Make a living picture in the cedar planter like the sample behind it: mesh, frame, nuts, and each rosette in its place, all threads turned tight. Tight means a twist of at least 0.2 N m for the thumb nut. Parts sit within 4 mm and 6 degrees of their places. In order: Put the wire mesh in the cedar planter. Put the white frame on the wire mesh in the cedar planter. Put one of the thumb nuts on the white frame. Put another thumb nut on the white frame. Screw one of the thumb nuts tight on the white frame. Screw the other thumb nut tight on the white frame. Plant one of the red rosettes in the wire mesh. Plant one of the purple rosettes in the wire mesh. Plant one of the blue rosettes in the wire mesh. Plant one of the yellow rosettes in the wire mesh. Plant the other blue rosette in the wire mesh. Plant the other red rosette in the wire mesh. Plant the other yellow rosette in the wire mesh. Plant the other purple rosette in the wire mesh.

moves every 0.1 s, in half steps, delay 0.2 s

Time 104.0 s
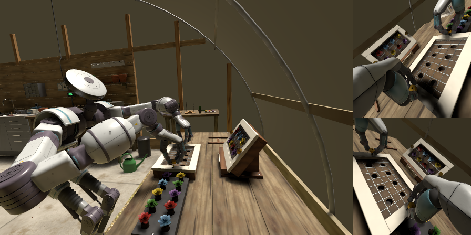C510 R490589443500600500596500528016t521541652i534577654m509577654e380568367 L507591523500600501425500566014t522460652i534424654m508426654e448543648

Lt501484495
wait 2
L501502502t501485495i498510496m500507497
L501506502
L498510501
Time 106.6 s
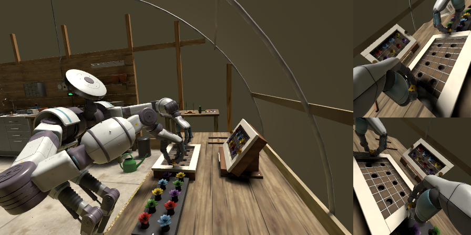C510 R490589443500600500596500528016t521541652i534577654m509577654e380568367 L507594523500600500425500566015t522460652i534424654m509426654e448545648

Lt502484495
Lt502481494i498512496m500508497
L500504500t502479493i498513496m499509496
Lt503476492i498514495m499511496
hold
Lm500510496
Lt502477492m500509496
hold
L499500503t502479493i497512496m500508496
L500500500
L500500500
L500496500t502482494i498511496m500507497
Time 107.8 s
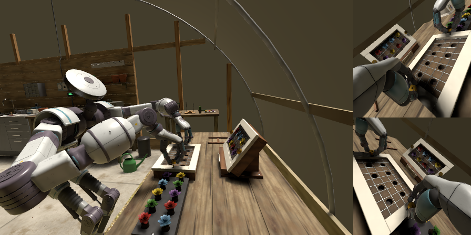C510 R490589443500600500596500528016t521541652i534577654m509577654e380568367 L507594523500600500425500566014t522460652i534425654m508426654e448545648

L499498498t502484496i498510497m500506498
L499500498t502483495
L499502498t502484495
Rt503526490i497485495m500485493 L499504498t501487496i498508497m500505498
L500506500t501486496
L499506498t502484495i498509497m500506497
Lt502480494i498511497m500508497
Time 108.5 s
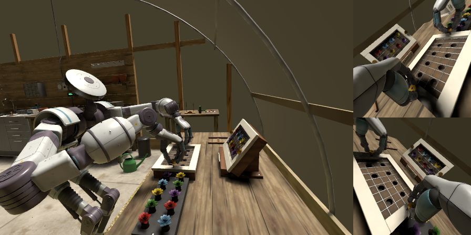C510 R490589443500600500596500528016t521540652i534576654m510577654e380568367 L507594523500600500425500566015t522461653i534425654m508426654e448545648

Lt502478492i498512496m500509496
L499504498t503477492
Rt503522493i498490497m499488495 L500504500t503478493
Rt502519494i498492497m499490496
Ri498491497
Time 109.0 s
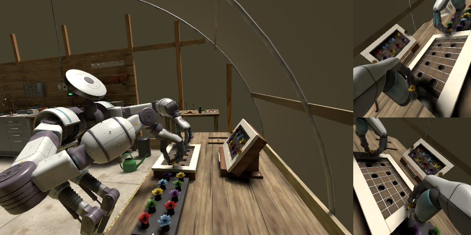C510 R490589443500600500596500528016t521540653i534575654m510577654e380568367 L507594523500600500425500566014t522460653i534425654m509426654e448545648

hold
L497500499
Lt502480493m500508497
L500502500
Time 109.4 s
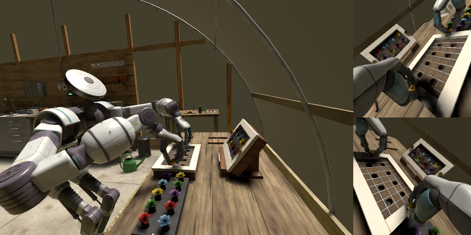C510 R490589443500600500596500528017t521539653i533576654m510577654e380568367 L507594523500600500425500566014t522460653i534425654m509426654e448545648

hold
L498504501
Lt502485496i498509497m500506498
L500506500t502484496
Lt502482494i498511496m499508497
L500504500t502479493i498512496
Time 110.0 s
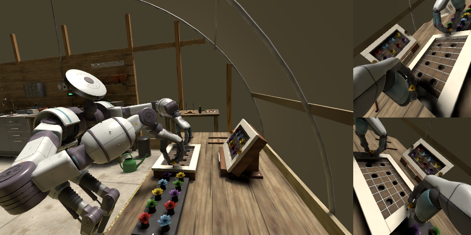C510 R490589443500600500596500528017t521539653i533576654m510577654e380568367 L507594523500600500425500566014t522460653i534425654m508426654e448545649

Lt502480493
Lt502480493
L500502500
L498500501t502479493
L497500504i497512496m500509496
L499500503t502482494i497511496m500508497
L499498503t502480493i497512495m500509496
L501496502
L501498502t502479493i497513495
L501500502t502477492i497514495m500510495
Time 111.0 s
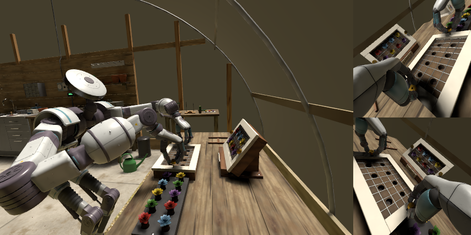C510 R490589443500600500596500528017t521539653i533576654m510577654e380568367 L507594523500600500425500566014t522460652i534424654m508426654e448545649

L501502502t503476491
L501504502
L500506500t503475491i497515495
L501506502m500511496
L502504504t502474491i497516495
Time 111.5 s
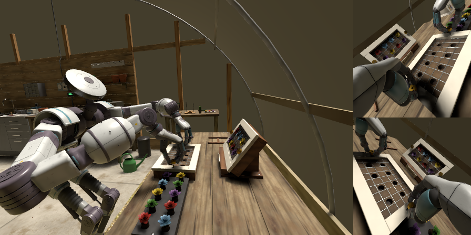C510 R490589443500600500596500528017t521539653i533576654m510577654e380568367 L507594523500600500425500566014t522460652i534424654m509426653e448545649

L504502503t502475491
L502502499
Lt502477492i498514495m499509496
Lt502479493i498513495
L502504499t501480494i498512496m500508497
Lt501481494m500507497
hold
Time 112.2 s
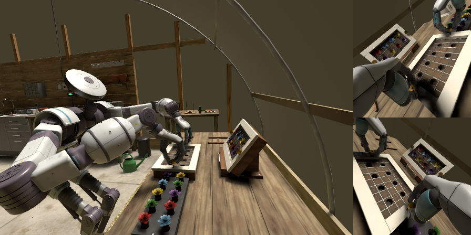C510 R490589443500600500596500528017t521539653i533576654m510577654e380568367 L507594523500600500425500566014t522461653i534425654m509426654e448545648

L504500498i498511496
Lt501481494
hold
Rt503519494i499491497 L501498497
hold
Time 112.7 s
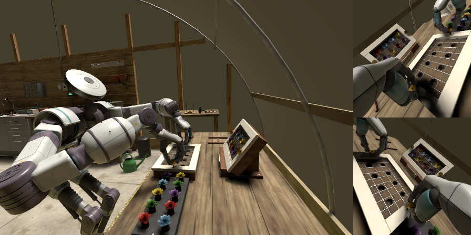C510 R490589443500600500596500528017t521539653i533576654m510577654e380568367 L507594523500600501425500566014t522461653i535426654m509427654e448545648

L501500497
L499502498
L499504498
L501504497
L500504496t502479493
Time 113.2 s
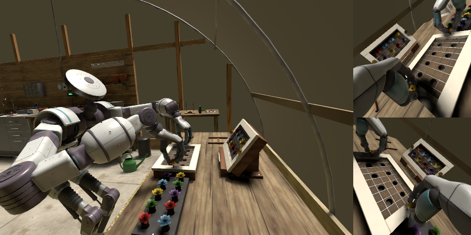C510 R490589443500600500596500528017t522539653i534576654m510577654e380568367 L507594523500600501425500566014t522461653i535426654m509426654e448545648

L500502496
L498500496
hold
L499502498
hold
L499504498
hold
L496502497
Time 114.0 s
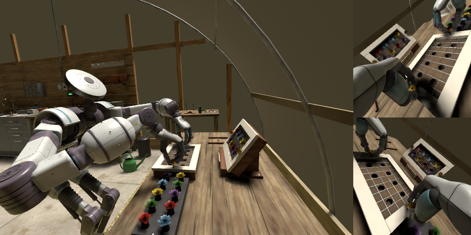C510 R490589443500600500596500528017t522539653i534576654m510577654e380568367 L507594523500600500425500566014t522461653i534426654m509426654e448546648

L496500497
L497502499
hold
L500504500
Lt503478493i497512496m500509497
L497504499
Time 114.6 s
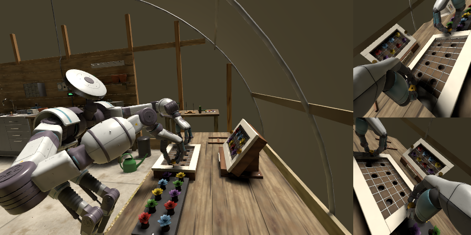C510 R490589443500600500596500528017t522539653i534576654m510577654e380568367 L507594523500600500425500566014t521460652i535425654m509426654e448546648

L496502500
Lt503479493m500509496
L499502498
L500502500t503481494i497512496m500509496
hold
L500504500
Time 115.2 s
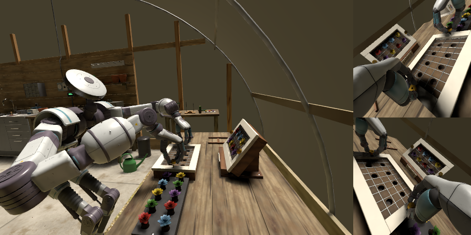C510 R490589443500600500596500528017t522539653i534576654m510577654e380568367 L507594523500600500425500566014t522460652i534425654m509426654e448546648

hold
L496502502
L495500503
L498502501
L502502499
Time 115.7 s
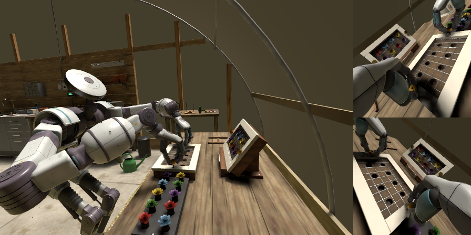C510 R490589443500600500596500528017t522539653i534576654m510577654e380568367 L507594523500600500425500566014t522460652i534424654m509425654e448546649

hold
L502504499t502483494i498511496m500507497
Lt501488496i498509497m500505498
L500504500t502485495i498510497m500506498
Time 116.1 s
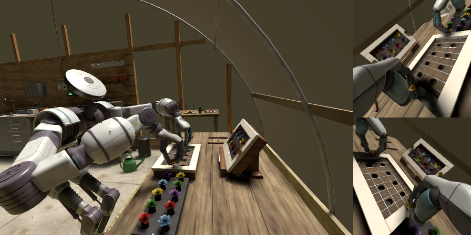C510 R490589443500600500596500528017t522539653i534576654m510577654e380568367 L507594523500600500425500566015t522461652i534425654m509426654e448546648

L499502503t502479493i498512496m499508497
L498500505t503474491i498514495m499510496
L498500505i497515495
L501498506
L501498502t502476492
L503500501t502478492
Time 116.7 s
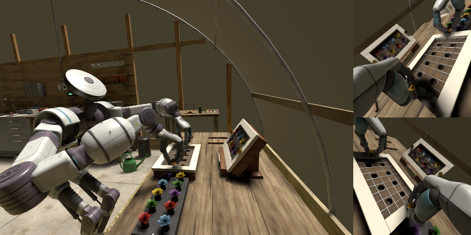C510 R490589443500600500596500528017t522539653i534576654m510577654e380568367 L507594523500600500425500566014t522459652i534424655m508426654e448546649

L503502501t502479493i497514495m500510496
L501504502t502480493m500508496
Lt501481494i498513496m500508497
L502504504t501482494
L503502505i498512496
L504500503m500507497
L503502501
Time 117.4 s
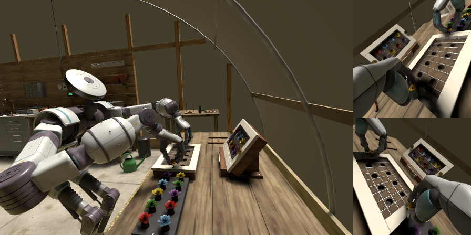C510 R490589443500600500596500528017t522539653i534576654m510577654e380568367 L507594523500600500425500566014t522460652i534424655m508426654e448546649

hold
L503504501
hold
L501504502
L505502502
L503500501t501480494i497513496m500508497
Rt502519494i498492497m499489495 L502502499
hold
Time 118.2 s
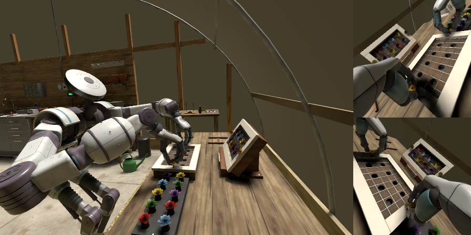C510 R489589443500600500596500528017t522539653i534576654m510577654e380568367 L507594523500600500425500566014t522460653i534425654m509426654e448546648

L501504502
Lt501481494i498511496m500506498
L503502501
Rt502520493i499490497 L504500500t501483495
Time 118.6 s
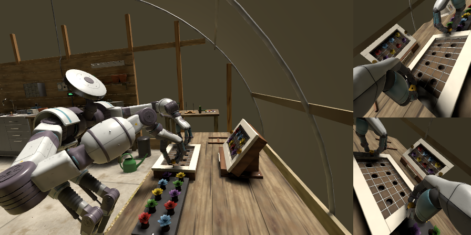C510 R490589443500600500596500528017t522539653i533577654m510577654e380568367 L507594523500600500425500566014t522461653i534425654m509426654e448546648

Rt502521493m499489495 Li498510496
Rm499488495 L502502499m500505498
Rt502522493 L500502500t500483495
Ri498489497 L500504500
Rt502523492 Lt501482494m500506497
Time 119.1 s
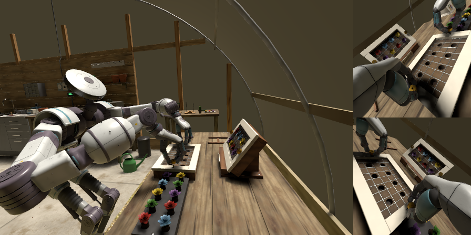C510 R490589443500600500596500528017t522540653i534576654m509577654e380568367 L507594523500600500425500566015t522461653i534425654m509426654e448546648

Rt502524492i498489496m499487494 L504502498
L505500497t501480493i497511496
Lt501478493i497512496m500507497
L505498497t501476492
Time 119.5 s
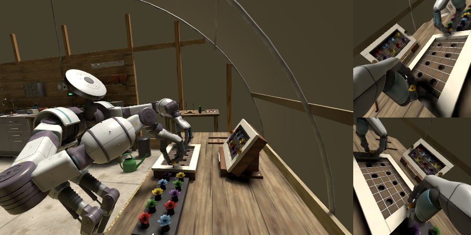C510 R489589443500600500596500528016t522539653i534576654m509577653e380568367 L507594523500600501425500566015t522461653i534425654m509427653e448546648

L503498496t502475492i498513496m500508497
L499498498
L499500498t502476492
L499502498t501478493i497512496m499508497
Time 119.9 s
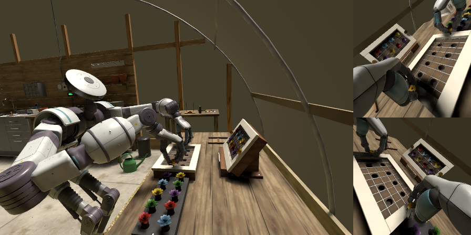C510 R490589443500600500596500528016t522539653i534576654m509577653e380568367 L507594522500600501425500566014t522461653i534425654m509426654e448546648

L499504498t501480493i497511496m500507497
L501504497t501481494m500506497
L502502495t502482494i498510496
L498500496
L497500499t502479494
Lt502477492i498512496m500508497
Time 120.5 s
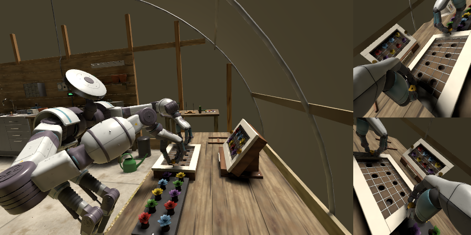C510 R490589444500600500596500528016t522539653i534576654m509577653e380568367 L507594522500600501425500566015t521461653i533426654m509426654e448547648

L497502499t503475491i498513495m500509496
hold
L499504498
L498504496m499510496
L497500495
L496500497
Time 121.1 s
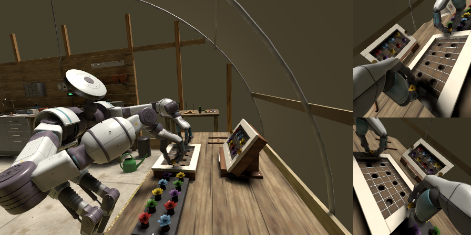C510 R490589443500600500596500528016t522539653i534576654m509577653e380568367 L507594522500600500425500566014t521460652i534425654m508426654e448547648

L497500499
L498502501
hold
L499504498
hold
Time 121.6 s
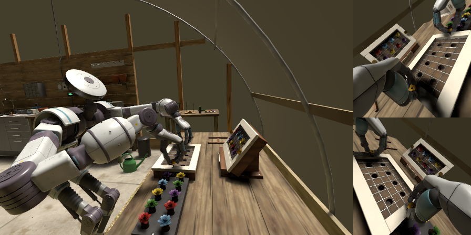C510 R490589443500600500596500528016t522539653i534576654m509577653e380568367 L507594523500600500425500566014t521460652i534425654m508426654e448547648

L495502496
L497500499
L498502501
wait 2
L500504500
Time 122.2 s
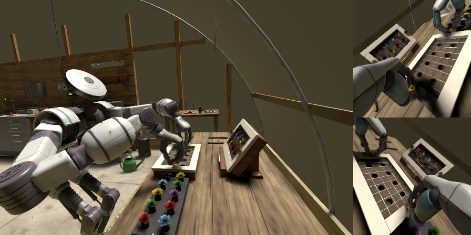C510 R490589443500600500596500528016t522539653i534576654m509577653e380568367 L507594523500600500425500566014t521460652i534425654m508426654e448547648

Rt501524492 L497504499
L496500500
hold
L498502501i497515495m500511496
L500504500
Rt502525491
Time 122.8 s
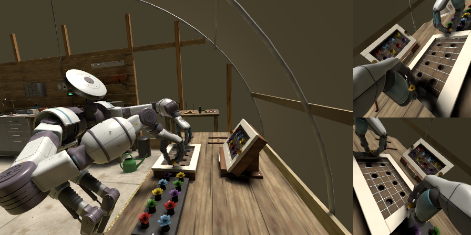C510 R490589443500600500596500528016t521539653i534576654m509577653e380568367 L507594523500600500425500566014t521459652i534425654m508425654e448547648

Rt502526491i498489497
Ri498488496m499486494 L500506500
Rt502527490
Rt502528490 Lt503478492i498514495m500510496
